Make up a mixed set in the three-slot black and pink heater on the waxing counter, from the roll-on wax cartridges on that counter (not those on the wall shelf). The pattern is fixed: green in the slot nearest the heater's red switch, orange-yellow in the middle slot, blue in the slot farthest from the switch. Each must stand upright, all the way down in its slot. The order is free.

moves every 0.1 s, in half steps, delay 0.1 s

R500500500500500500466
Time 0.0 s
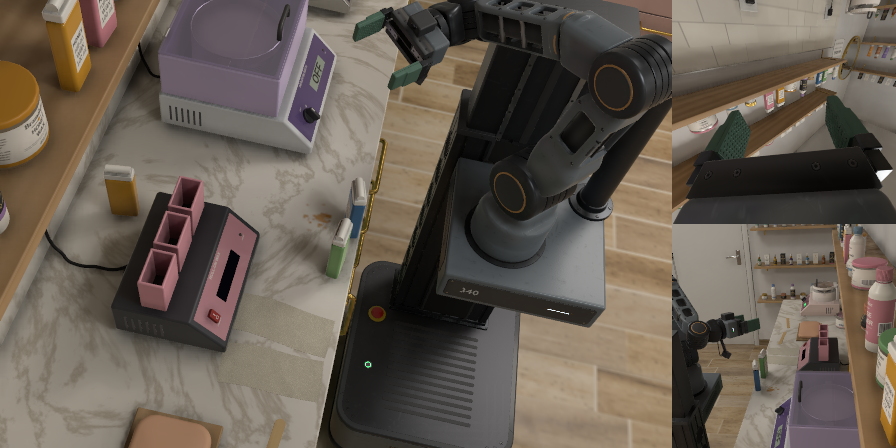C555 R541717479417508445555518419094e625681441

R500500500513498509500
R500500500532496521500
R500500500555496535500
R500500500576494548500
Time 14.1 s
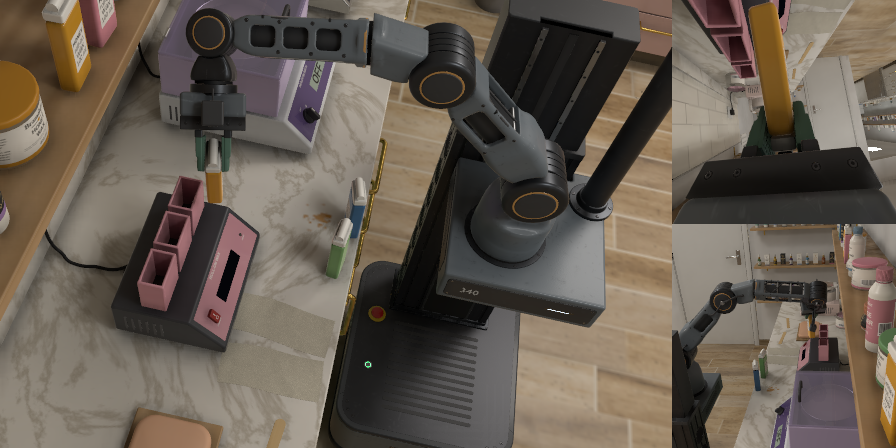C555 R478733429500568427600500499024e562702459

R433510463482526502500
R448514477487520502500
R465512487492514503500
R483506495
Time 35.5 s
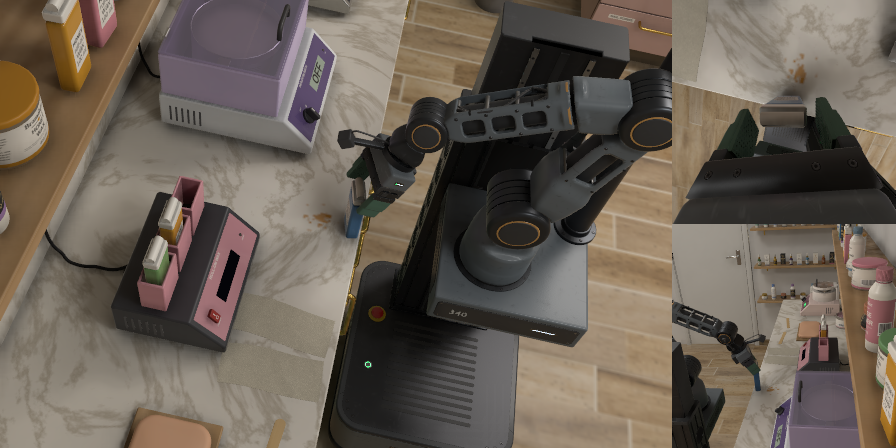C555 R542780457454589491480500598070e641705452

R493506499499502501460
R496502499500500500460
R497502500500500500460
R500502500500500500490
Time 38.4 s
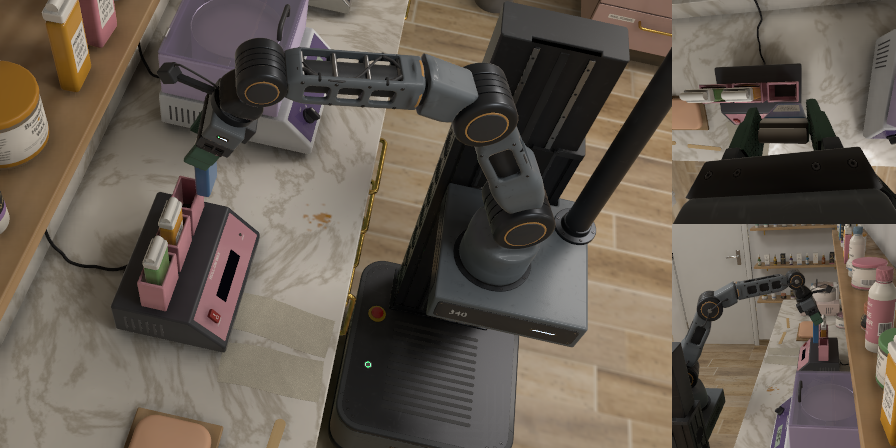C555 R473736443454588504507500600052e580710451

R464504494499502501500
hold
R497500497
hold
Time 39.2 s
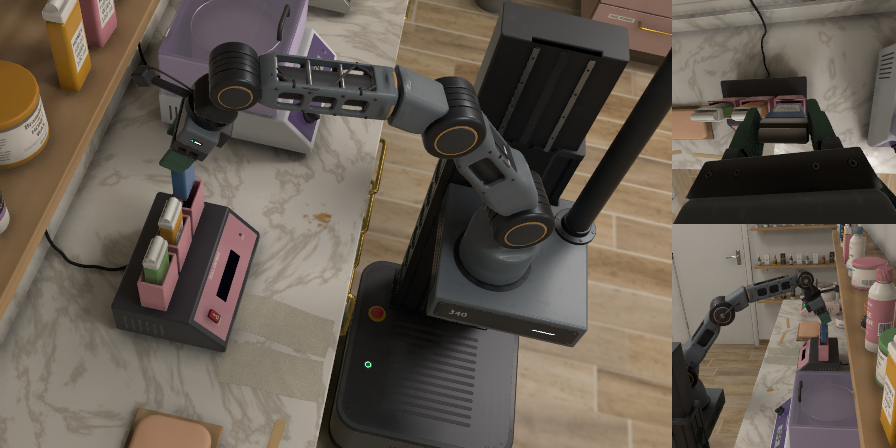C555 R466737442453588503507500600052e569717449

R501512501
R500512500
R500510500
R501506499
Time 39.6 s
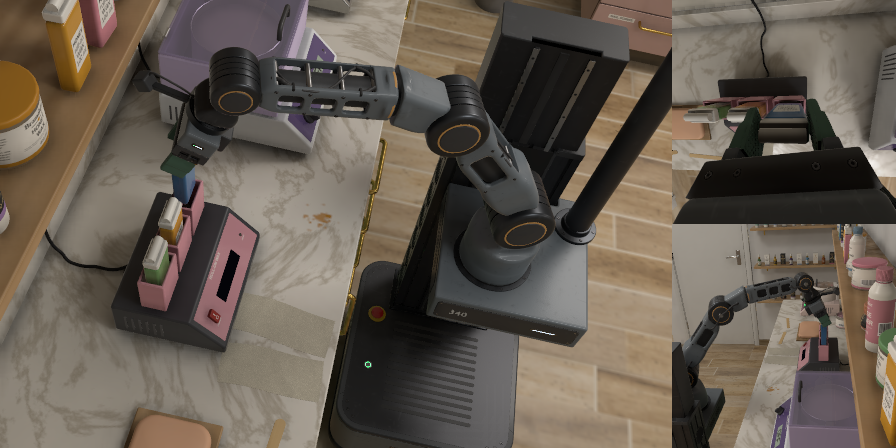C555 R466740442453588503507500600052e571716450

hold
hold
hold
R500510500
R501524501
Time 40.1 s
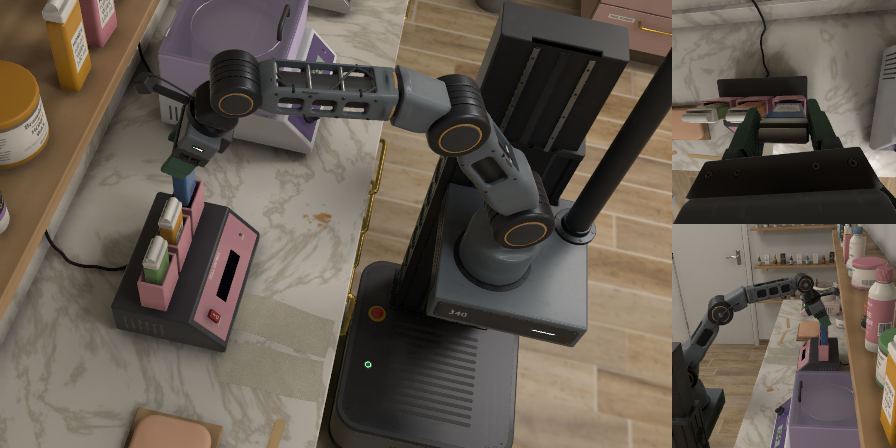C555 R466741442453588503507500600052e571716449

R501542501
R501556501
R500558500
R501552499
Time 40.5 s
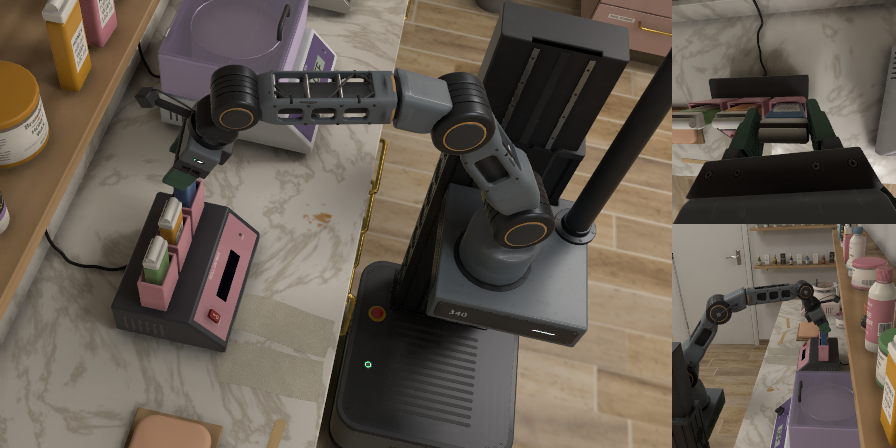C555 R466751442453588503507500600052e573714450

R503538500
R503522500
R501510501
hold
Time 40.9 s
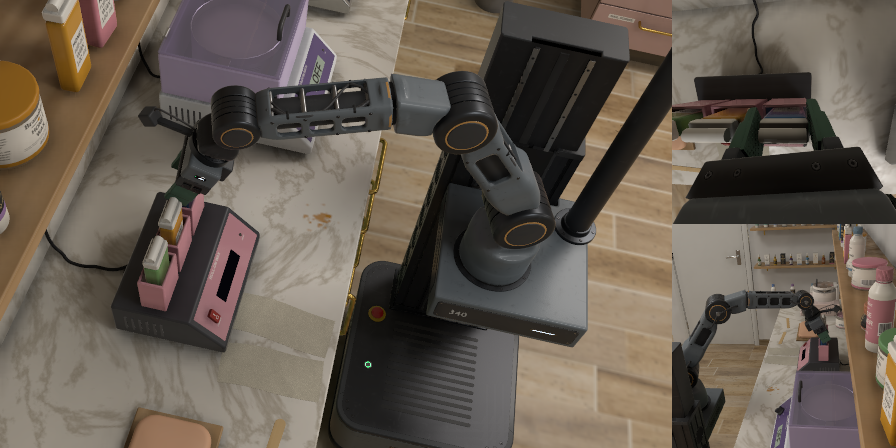C555 R466758442453588503507500600052e573714450

hold
R500500500500500500500
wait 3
R499502499500500500510
R499504499501500499507
hold
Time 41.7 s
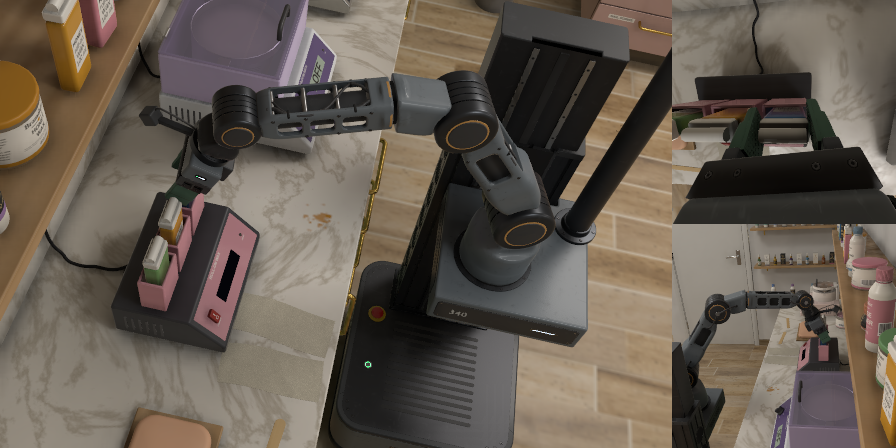C555 R466758442453588503507501600052e573714450

hold
hold
hold
R503496500
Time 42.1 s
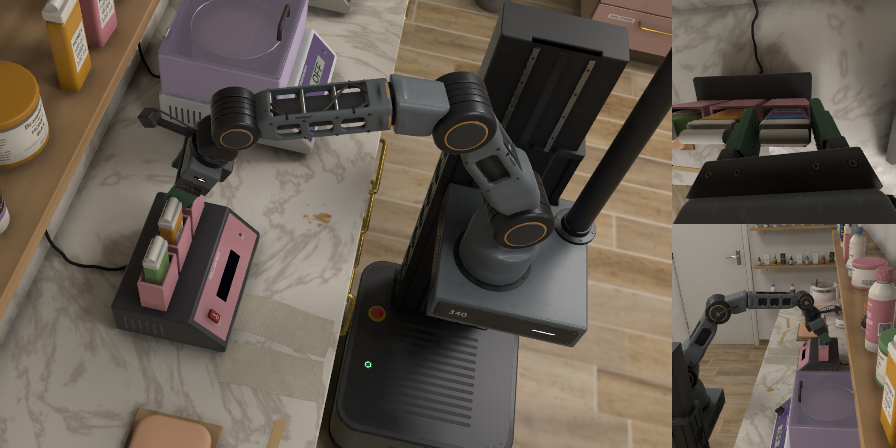C555 R466759442453588503507500600059e573714450

R506488500
R513472498
R523448499
R538436500500500500535
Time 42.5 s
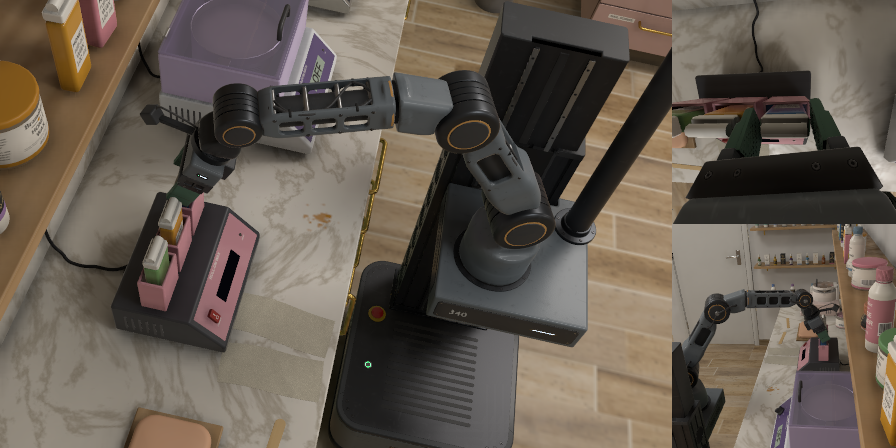C555 R468754442453588503507500600059e576712450

R559440500
R575452501
R579466505
R568480506
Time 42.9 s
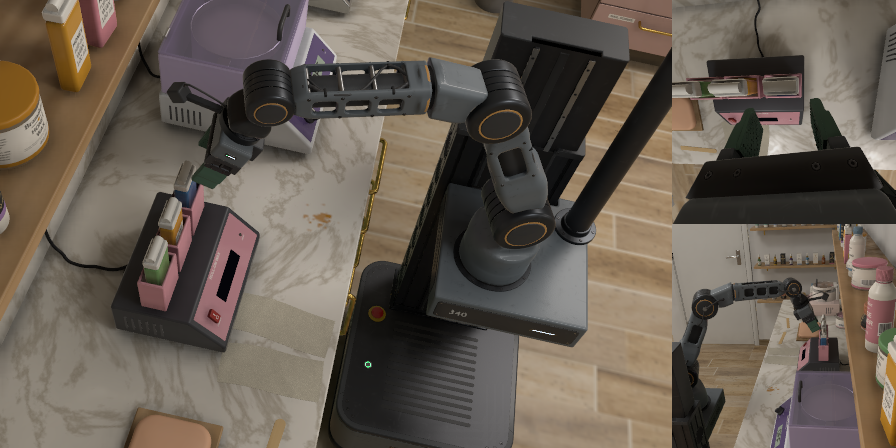C555 R480743442453588503506500600064e586707451

R545490504
R526494502
R510498501
hold
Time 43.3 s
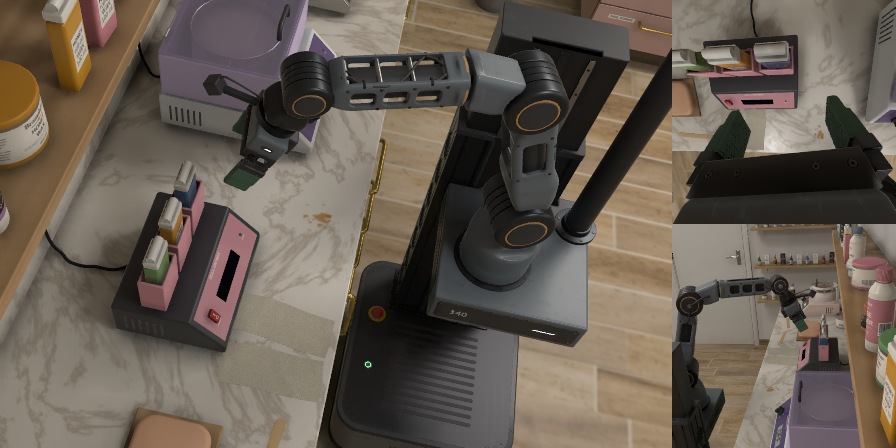C555 R491740443453588503506500600094e597703452

hold
hold
hold
hold
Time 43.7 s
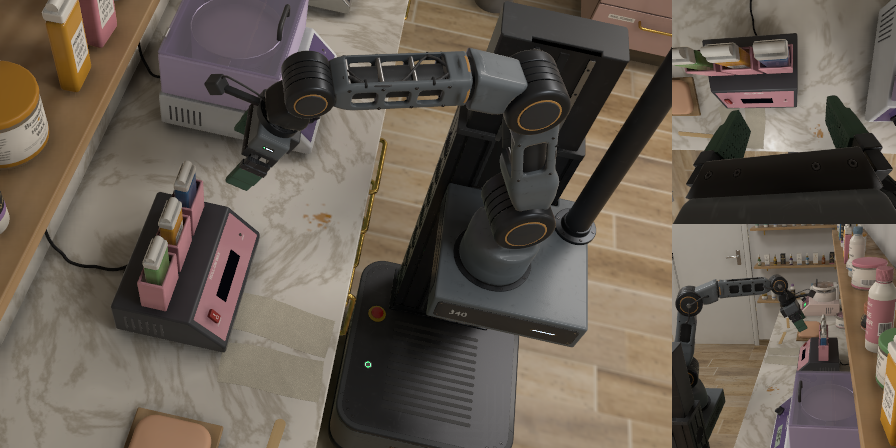C555 R491740443453588503507500600094e597703452

hold
hold
hold
hold
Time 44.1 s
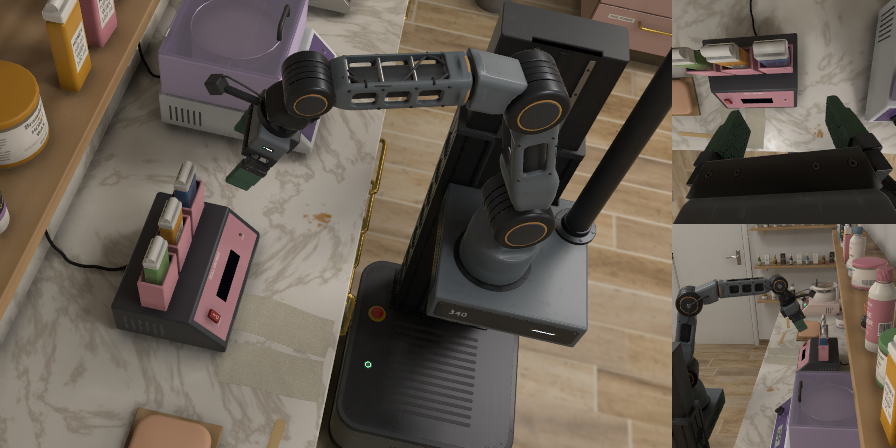C555 R491740443453588503507500600094e597703452

done
